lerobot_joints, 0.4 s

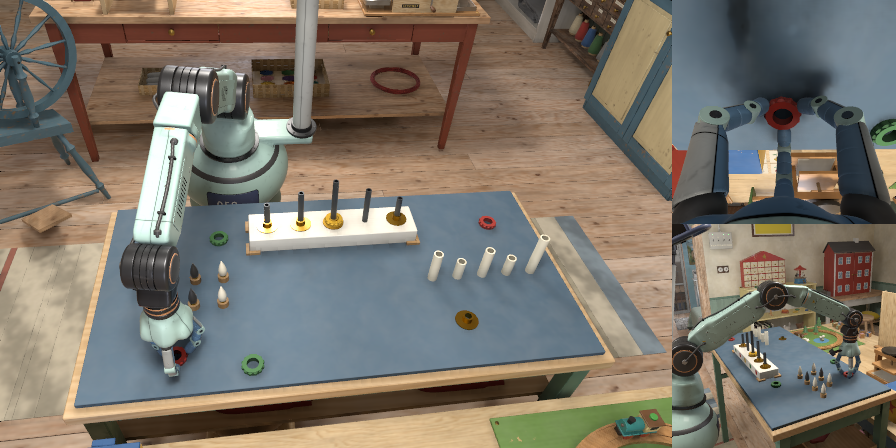R joints 10 43 62 3 64 -71, 608 -106 27, 1 1 -100, 50 86 1, 36, tips 0 -27 146, 23 12 146, -22 13 146. Torso joints 162. Base. Camera 1187 59 913, -71 15 -69, 15 99 6
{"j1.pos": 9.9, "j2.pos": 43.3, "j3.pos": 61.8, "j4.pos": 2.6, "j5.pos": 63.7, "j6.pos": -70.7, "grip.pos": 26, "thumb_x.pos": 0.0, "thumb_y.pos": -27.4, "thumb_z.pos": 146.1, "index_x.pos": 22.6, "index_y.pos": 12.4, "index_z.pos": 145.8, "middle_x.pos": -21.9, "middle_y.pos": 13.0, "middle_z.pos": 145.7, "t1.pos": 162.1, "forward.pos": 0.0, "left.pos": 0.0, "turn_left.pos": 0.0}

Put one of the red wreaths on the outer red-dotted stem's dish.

{"j1.pos": 9.5, "j2.pos": 37.1, "j3.pos": 67.9, "j4.pos": 2.6, "j5.pos": 63.7, "j6.pos": -70.3, "grip.pos": 15, "thumb_x.pos": 0.0, "thumb_y.pos": -17.3, "thumb_z.pos": 142.5, "index_x.pos": 10.6, "index_y.pos": 5.4, "index_z.pos": 140.6, "middle_x.pos": -9.4, "middle_y.pos": 5.6, "middle_z.pos": 140.4, "t1.pos": 162.2, "forward.pos": -0.1, "left.pos": -0.1, "turn_left.pos": 0.0}
